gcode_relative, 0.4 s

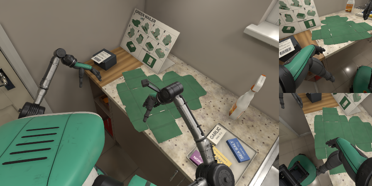R 443 -75 1046, -45 22 -87, 87 34 -36, 96, tips 15 -12 123, 21 106 124, 4 106 125, -13 107 122, -28 104 102. L 530 310 980, -30 -40 -87, -84 55 4, 96, tips 15 12 123, 21 -106 124, 4 -106 125, -13 -107 122, -28 -104 102. Base. Camera 6 -211 1708, 61 24 -76, 42 -90 5

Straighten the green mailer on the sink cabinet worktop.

T2 G91 G1 X33.1 Y-88.9 Z15.0 A4.8 B-1.0 C-13.8 S96.0
